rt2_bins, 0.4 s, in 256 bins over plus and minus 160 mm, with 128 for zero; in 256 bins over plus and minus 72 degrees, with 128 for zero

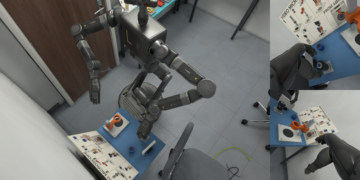R 450 66 988, 29 19 -94, 45 84 31, 96, tips 15 -12 123, 21 106 124, 4 106 125, -13 107 122, -28 104 102. L 348 447 949, -2 4 -100, -96 -29 0, 60, tips 14 -10 125, 24 -84 126, 7 -84 126, -10 -41 66, -21 -39 59. Base. Camera 590 708 2126, -29 -40 -87, -78 62 -2

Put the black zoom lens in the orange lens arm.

0 128 128 128 128 128 128 0 128 128 128 128 128 128 128 128 128 128 128 128 128 128 128 125 137 120 125 127 140 96 128 128 128 128 128 128 128 128 128 128 128 128 128 128 128 128 128 128
